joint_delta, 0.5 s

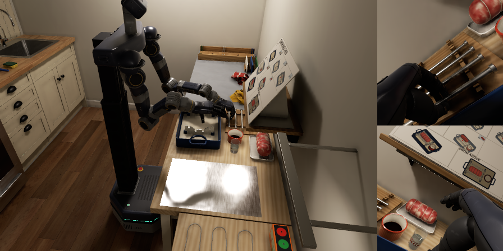R joints -31 14 59 126 30 -80 -25, 483 -236 222, 47 21 -85, 87 3 49, 96, tips 15 -12 123, 21 106 124, 4 106 125, -13 107 122, -28 104 102. L joints 13 24 -46 82 -12 -55 38, 591 63 32, 25 -1 -97, -97 4 -25, 5, tips 15 -36 124, 24 -56 125, 6 -55 126, -10 -40 62, -21 -40 56. Torso joints 659. Base. Camera 455 -1374 961, -7 82 -57, 100 9 1

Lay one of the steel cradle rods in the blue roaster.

Rt500500500 L498506504531509466489495t501486495i499505498m499509496r500500496l500499497 B500500500
